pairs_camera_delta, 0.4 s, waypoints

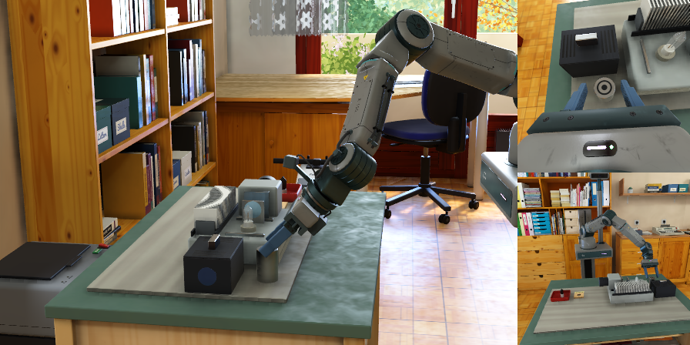R 22 138 1544, -68 67 30, 19 -23 95, 63. Camera 1317, -1 -97 -23

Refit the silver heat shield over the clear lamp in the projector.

position x=-17 y=+34 z=+11 rotation rx=+0.0 ry=-0.1 rz=+0.0
